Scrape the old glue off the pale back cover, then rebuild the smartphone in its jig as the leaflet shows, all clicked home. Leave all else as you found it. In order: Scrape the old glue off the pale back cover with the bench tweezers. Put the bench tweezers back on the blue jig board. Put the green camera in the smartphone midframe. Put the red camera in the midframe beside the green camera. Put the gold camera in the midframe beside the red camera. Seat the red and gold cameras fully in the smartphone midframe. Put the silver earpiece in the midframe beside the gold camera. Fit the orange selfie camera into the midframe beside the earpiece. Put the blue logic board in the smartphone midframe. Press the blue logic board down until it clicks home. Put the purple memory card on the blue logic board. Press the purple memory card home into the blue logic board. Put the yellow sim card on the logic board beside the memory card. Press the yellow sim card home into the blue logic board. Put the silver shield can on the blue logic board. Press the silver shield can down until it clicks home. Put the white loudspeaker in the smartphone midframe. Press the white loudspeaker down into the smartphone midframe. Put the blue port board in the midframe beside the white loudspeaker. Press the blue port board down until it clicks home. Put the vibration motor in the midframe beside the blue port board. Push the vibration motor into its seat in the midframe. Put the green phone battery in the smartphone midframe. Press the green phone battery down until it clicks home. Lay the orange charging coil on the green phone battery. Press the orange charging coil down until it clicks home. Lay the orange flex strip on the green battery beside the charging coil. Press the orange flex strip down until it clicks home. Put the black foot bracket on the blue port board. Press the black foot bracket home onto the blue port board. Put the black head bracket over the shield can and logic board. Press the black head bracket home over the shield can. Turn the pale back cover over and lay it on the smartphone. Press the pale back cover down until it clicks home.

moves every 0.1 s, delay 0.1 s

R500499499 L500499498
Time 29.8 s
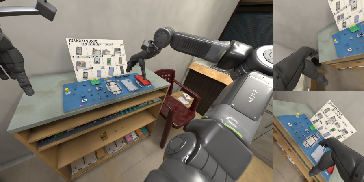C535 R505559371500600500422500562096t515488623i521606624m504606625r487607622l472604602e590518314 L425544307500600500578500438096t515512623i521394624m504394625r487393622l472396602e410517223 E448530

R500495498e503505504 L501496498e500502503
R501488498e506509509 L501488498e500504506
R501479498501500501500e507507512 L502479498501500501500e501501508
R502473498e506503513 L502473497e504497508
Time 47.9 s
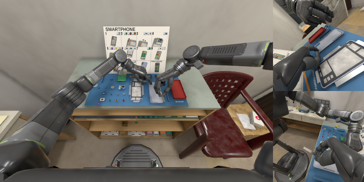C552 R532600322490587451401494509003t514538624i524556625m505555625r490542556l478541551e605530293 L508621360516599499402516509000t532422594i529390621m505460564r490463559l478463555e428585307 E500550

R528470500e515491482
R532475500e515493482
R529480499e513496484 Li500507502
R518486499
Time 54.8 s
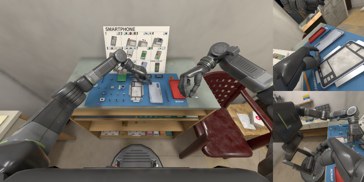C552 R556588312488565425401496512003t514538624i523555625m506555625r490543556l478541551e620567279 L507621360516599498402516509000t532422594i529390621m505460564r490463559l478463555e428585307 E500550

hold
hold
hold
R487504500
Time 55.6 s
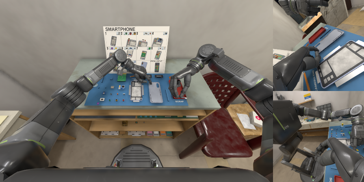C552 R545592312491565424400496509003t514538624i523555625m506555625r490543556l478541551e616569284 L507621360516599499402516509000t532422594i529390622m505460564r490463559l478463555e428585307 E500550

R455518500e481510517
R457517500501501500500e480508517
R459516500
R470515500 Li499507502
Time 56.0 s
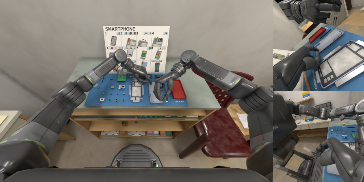C552 R528599313491565425401496509003t514538624i523555625m506555625r490543556l478541551e609573291 L508621360516599498402516509000t532422594i529390621m505460564r490463559l478463555e428585307 E500550

R482515500
R492514499
R497512499m500492496 Li499507502
R500509498
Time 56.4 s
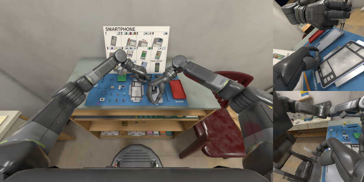C552 R521605313490565425401496510003t514538624i523555625m506555625r490543556l478541551e604577294 L508621360516599499402516509000t532422594i529390621m505460564r490463559l478463555e428585307 E500550

R501505496
R507502496
R515500497
R520499498
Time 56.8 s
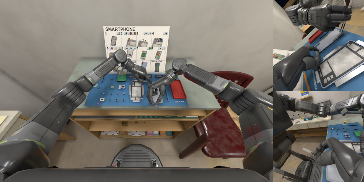C552 R523607312490565425401496510003t514537624i523555625m506555625r490543556l478541551e604578292 L508621360516599499402516509000t532422594i529390621m505460564r490463559l478463555e428585307 E500550

R520499497
R519499497
R516499496
R502499497e503496499
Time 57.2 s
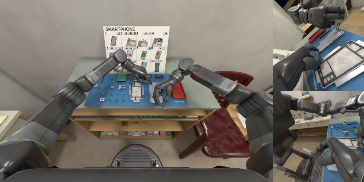C552 R531607311490566425401496510003t514537624i523555625m506555625r490543556l478541551e609577289 L508621360516599499402516509000t532422594i529390621m505460564r490463559l478463555e428585307 E500550

R487499499
R476499501
R474499502
R474499502500500499500
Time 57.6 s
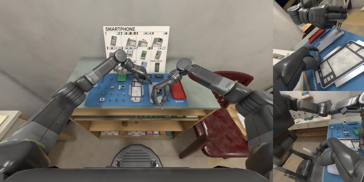C552 R526607311490565425401496510003t515537624i523555625m506555625r490543556l478541551e608577290 L508621360516599498402516509000t532422594i529390621m505460564r490463559l478463555e428585307 E500550

R478499502 Li499507503
R493499501
R511499500
R523499498
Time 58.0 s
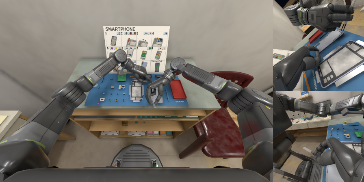C552 R521607312491565425401497510003t515537624i523555625m506555625r490543556l478541551e603578293 L508621360516599498402516509000t532422594i529390621m505460564r490463559l478463555e428585307 E500550

R525500497
R524500496
R521499496e512495490
R507499497e505496497 Li500507502
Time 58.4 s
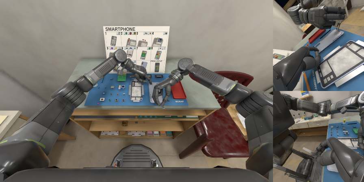C552 R531607311490566425401497510003t515537624i523555625m506555625r490543556l478541551e608577289 L508621360516599499402516509000t532422594i529390622m505460564r490463559l478463555e428585307 E500550

R490499499e496499504
R478500500e489503510
R477499501
R478499501
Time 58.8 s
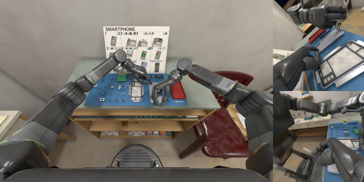C552 R527607311491565425401497510003t515537624i523555625m506555625r490543556l478541551e608577290 L508621360516599499402516509000t532422594i529390621m505460564r490463559l478463555e428585307 E500550

R479498502
R486499501
R493499500
hold
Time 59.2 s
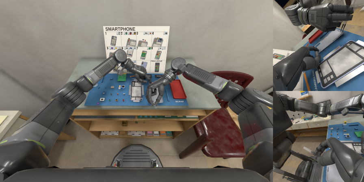C552 R521607312491565425401497510003t515537624i523555625m506555625r490543556l478541551e604578293 L508621360516599498402516509000t532422594i529390621m505460564r490463559l478463555e428585307 E500550

hold
Li499506502
Rt501516494i499492497m499494497
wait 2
R501499500499500500500
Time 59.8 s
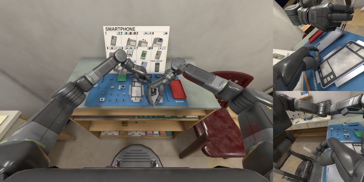C552 R521607312491565425401497510003t515537624i524555625m506555625r490543556l478541551e604578293 L508621360516599499402516509000t532422594i529390621m505460564r490463559l478463555e428585307 E500550

R503499501
R509500500
R515500500
R520499499
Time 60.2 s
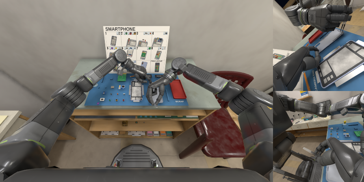C552 R522607312490565424401497510003t515538624i524555625m506555625r490543556l478541551e604578293 L508621360516599499402516509000t532422594i529390621m505460564r490463559l478463555e428585307 E500550

R520499499 Li499507503
R520499499
R516500499
R502499500
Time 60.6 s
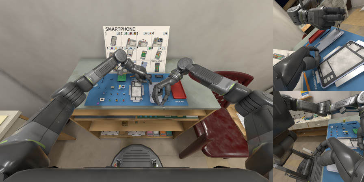C552 R530607312490565424401497510003t514538624i524555625m506556625r490543556l478541551e608577289 L508621360516599499402516509000t532422594i529390622m505460564r490463559l478463555e428585307 E500550

R486499499e493499507 Li500506502
R476499499e489500510
R474499499e487501511 Li500505502
R474499499e487503510
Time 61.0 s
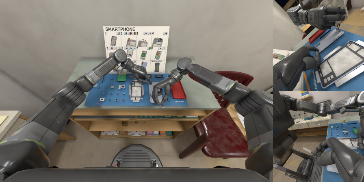C552 R528607312490565424401497510003t514538624i524555625m506555625r490543556l478541551e607577291 L507621360516599499402516509000t532422594i529390622m505460564r490463559l478463555e428585307 E500550

R478499499e488503509 Li499505502
R494499499e497501502 Li499506502
R512499499e507499495
R523499499e513497490 Li499506501
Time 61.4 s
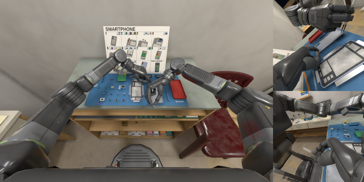C552 R520607312491565424400497510003t514538624i524555625m506555625r490543556l478541551e603578294 L508621360516599498402516509000t532422594i529389622m505460564r490463559l478463555e428585307 E500550

R525500499e513497490
R524499499
R520500499499500500500t503516494i497491496 Li500506502
R505499499 Li500507502
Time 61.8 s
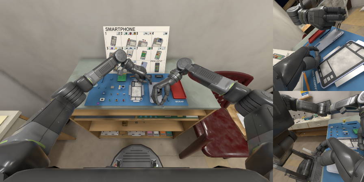C552 R529607312490565424401497510003t514538624i524555625m506556625r490543556l478541551e608577290 L507621360516599499402516509000t532422594i529390621m505460564r490463559l478463555e428585307 E500550

R488499499
R476499499
R473499499 Li500506503
R474499499
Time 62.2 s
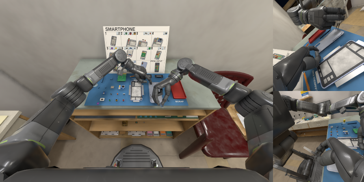C552 R528607312490564424401497510003t515537624i522556625m506555625r490543556l478541551e607577290 L507621360516599499402516509000t532422594i529390621m505460564r490463559l478463555e428585307 E500550

R478499499 Li499507503
R493499499
R511499499t501516494i499491497m500495498e507496496
R523499499e513494491
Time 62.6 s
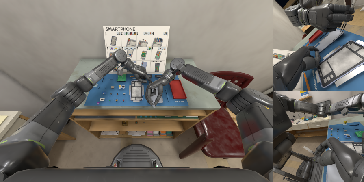C552 R520607312491564424401497510003t515537624i522556625m506555625r490543556l478541551e603579293 L508621360516599498402516509000t532422594i529390621m505460564r490463559l478463555e428585307 E500550

R525500499e514495490
R525500499
R521500500
R506498500m500492497
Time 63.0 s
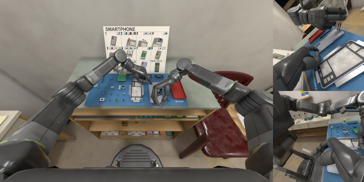C552 R529607312490564424401497510003t514538624i523555625m506556625r490543556l478541551e608577290 L508621360516599499402516509000t532422594i529390621m505460564r490463559l478463555e428585307 E500550

R489499499
R479499498
R477499499
R478499499
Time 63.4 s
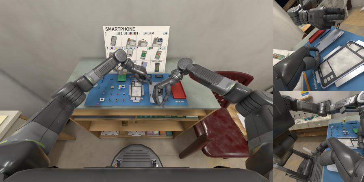C552 R528607312490564424401497510003t515538624i523556625m507555625r490543556l478541551e607577290 L508621360516599499402516509000t532422594i529390621m505460564r490463559l478463555e428585307 E500550

R479498499
R486494499
R493490499500501500500
R497491500500507500500
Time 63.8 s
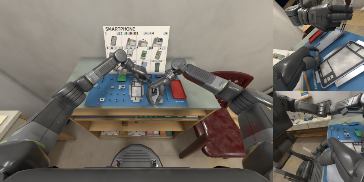C552 R521606311491564424401497510003t515538624i523556625m507555625r490543556l478541551e604578293 L508621360516599498402516509000t532422594i529390621m505460564r490463559l478463555e428585307 E500550

R498495500500515500500e517495487
R497499500500523500500e525496478
R496499501500528501500
R494500502500530501500
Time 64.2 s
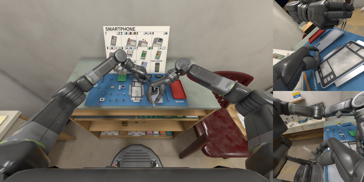C552 R519604312477564427404497527003t515538624i523556625m507555626r490543556l478541551e609577289 L508621360516599498402516509000t532422594i529390621m505460564r490463559l478463555e428585307 E500550

R494500503500531500500
R494499503500530500500
R495499504500530500500e521486476
R495499504500530500500
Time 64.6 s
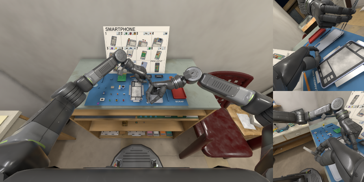C552 R516605314450564442423497563003t515538624i523556625m507555626r490543556l478541551e619575278 L508621360516599499402516509000t532422594i529390621m505460564r490463559l478463555e428585307 E500550

R495499505500530500500
R495499504500527500500
R496498504500523501500
R496499503500521501500
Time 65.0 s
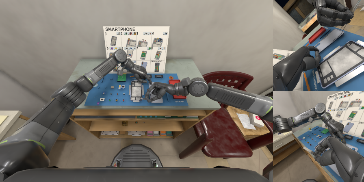C552 R514605317431564465453497588003t515538624i523556625m507555626r490543556l478541551e625569271 L507621360516599499402516509000t532422594i529390621m505460564r490463559l478463555e428585307 E500550

R496499503500521500500e500521490 Li500506502
R496499505500523500500e495535490
R498499507500525500500e491540491
R498500507501525500500
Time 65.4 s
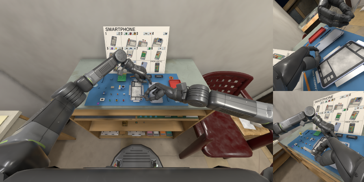C552 R512605319424564486480497598003t515538624i523556625m507555626r490543556l478541551e625575268 L508621360516599499402516509000t532422594i529390621m505460564r490463559l478463555e428585307 E500550

R499501506501522500500
R499504504500514500500
R498506502500507500500
R496505501
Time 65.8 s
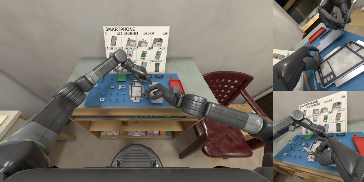C552 R512605322423563508508497600003t515538624i523556625m507555626r490543556l478541551e621587266 L508621360516599499402516509000t532422594i529390621m505460564r490463559l478463555e428585307 E500550

R496504500
hold
hold
R499500499 Li499506502
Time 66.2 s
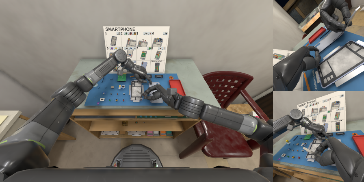C552 R511607323423563510510496599003t515538624i523556625m507555625r490543556l478541551e619589267 L508621360516599499402516509000t532422594i529390621m505460564r490463559l478463555e428585307 E500550

hold
R499499501
R499499509
R498499519
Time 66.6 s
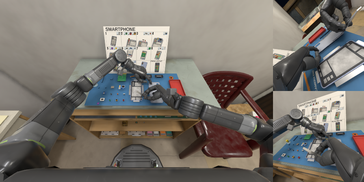C552 R511607323423563510510496599003t515538624i523556625m507555625r490543556l478541551e619589267 L508621360516599499402516509000t532422594i529390621m505460564r490463559l478463555e428585307 E500550

R497499525
R496499526
R495499525t500516494m499494497e492497515
R496499522 Li500506502
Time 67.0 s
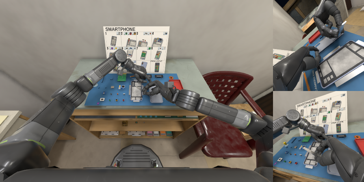C552 R510607331423563510510497599003t515537624i523556625m507555625r490543556l478541551e617589271 L508621360516599499402516509000t532422594i529390621m505460564r490463559l478463555e428585307 E500550

R497499504
R499499483
R502499470
R503499469
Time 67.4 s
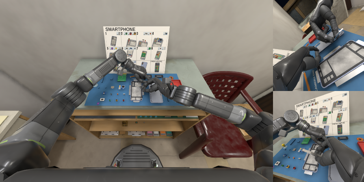C552 R510607334423563510510497599003t513538624i523555625m506556626r490543556l478541551e616589273 L508621360516599498402516509000t532422594i529390621m505460564r490463559l478463555e428585307 E500550

R503500470
R503500474
R501499492t503515495i499492497m499491497
R499499513
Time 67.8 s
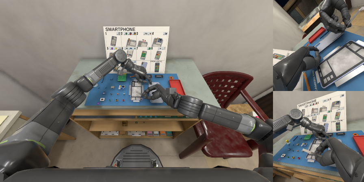C552 R511607322423563510510496599003t513538624i523555625m506556626r490543556l478541551e619590267 L507621360516599499402516509000t532422594i529390621m505460564r490463559l478463555e428585307 E500550

R497499528e494496516
R496500531
R495499530
R495499526
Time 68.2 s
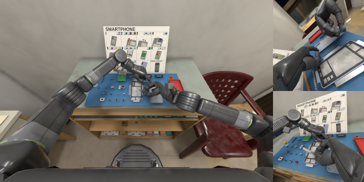C552 R511607330423563510510496599003t514537624i523555625m506555626r490543556l478541551e617588271 L508621360516599499402516509000t532422594i529390621m505460564r490463559l478463555e428585307 E500550

R497499507
R499499487
R501499474
R502499472
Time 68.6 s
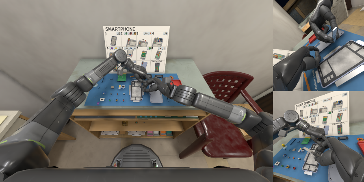C552 R510607334423563510510497599003t514537624i523555625m506555626r490543556l478541551e616589273 L508621360516599498402516509000t532422594i529390621m505460564r490463559l478463555e428585307 E500550

R503499472
R503499474e509497487 Li499507502
R501499483
hold
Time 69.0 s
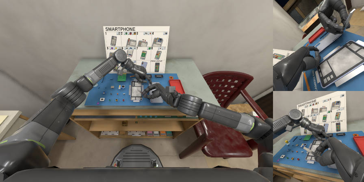C552 R511607324423563510510496599003t514537624i523555625m506555626r490543556l478541551e619589267 L508621360516599499402516509000t532422594i529390621m505460564r490463559l478463555e428585307 E500550

Li499506502
hold
hold
hold
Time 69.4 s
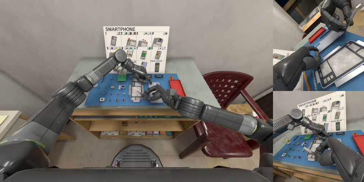C552 R511607322423563510510496599003t514537624i523555625m506555626r490543556l478541551e619589267 L508621360516599499402516509000t532422594i528390621m505460564r490463559l478463555e428585307 E500550

R500499500500500501500
R501499503 Li500506503
R501500511500500501500
R500499520
R499499525 Li500506502
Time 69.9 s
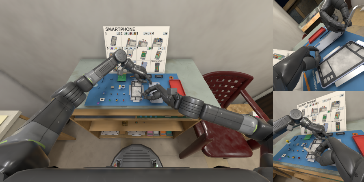C552 R511607324423562510510497599003t514537624i523555625m506555626r490543556l478541551e619589267 L508621360516599499402516509000t532422594i529390622m505460564r490463559l478463555e428585307 E500550

R499499525
R500499525
R500499521 Li500505502
R499499504
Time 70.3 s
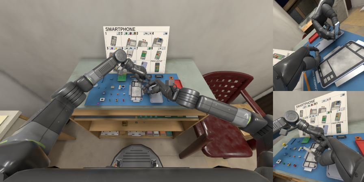C552 R511607334422562510510497599003t514537624i523555625m506555626r490543556l478541551e617588271 L508621360516599499402516509000t532422594i529390622m505460564r490463559l478463555e428585307 E500550

R499499484
R499499471e507500488 Li499506502
R500499468
R499500468 Li499506501
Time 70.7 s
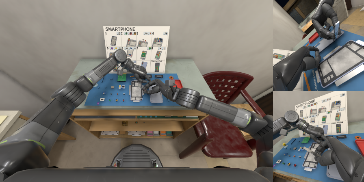C552 R511607331422562510510497599003t514537624i523555625m506555626r490543556l478541551e618588270 L507621360516599499402516509000t532422594i529390622m505460564r490463559l478463555e428585307 E500550

R499500473 Li499505501
R499499493 Li499506501
R499499514
R499499528m500492495
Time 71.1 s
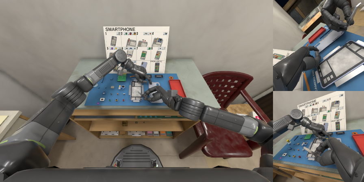C552 R511607322422562510510497599003t514537624i523555625m506555626r490543556l478541551e620589266 L507621360515599499402516509000t532422594i528390621m505460564r490463559l478463555e428585307 E500550

R498499530 Li500507502
R499499530
R499498526e495495514
R499499506 Li499507503
